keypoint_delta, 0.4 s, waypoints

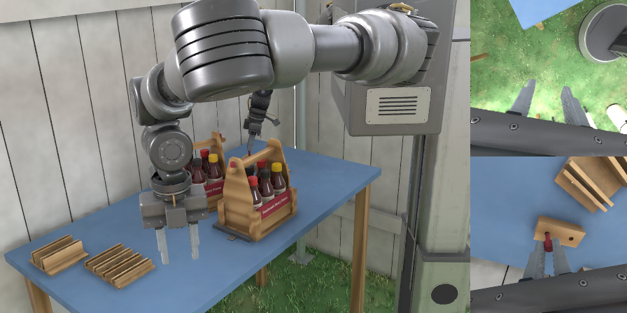R 24 675 1786, -25 97 1, -1 0 -100, 13. L -124 460 697, 1 100 0, 98 -1 22, 42. Base. Camera 741, -2 37 93, 100 5 0

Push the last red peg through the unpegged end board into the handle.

R494455463498501480502501506 L500500500 B500500500
